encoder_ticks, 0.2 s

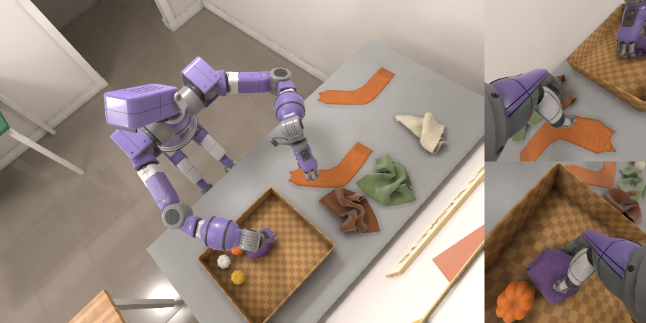R joints 103 20 -71 52 81 -81 -54, 618 -134 36, -5 -38 -92, 12 91 -39, 66, tips 15 8 125, 21 88 126, 4 90 125, -13 87 122. L joints 98 51 -58 101 63 -73 25, 592 197 163, 0 0 -100, -94 33 0, 47, tips 15 -16 124, 21 -78 125, 4 -78 125, -13 -78 122. Torso joints 386. Base. Camera 894 -171 1311, -42 19 -89, 71 68 -19
3214,2275,1238,2636,2971,1122,1432,66,15,8,125,21,88,126,4,90,125,-13,87,122,3161,2628,1384,3196,2766,1223,2337,47,15,-16,124,21,-78,125,4,-78,125,-13,-78,122,386,0,0,2048

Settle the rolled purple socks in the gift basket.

3223,2253,1223,2612,2957,1113,1436,63,15,10,125,21,86,126,4,89,125,-13,84,122,3161,2627,1384,3195,2766,1223,2336,47,15,-16,124,21,-78,125,4,-78,125,-12,-79,122,386,0,0,2048
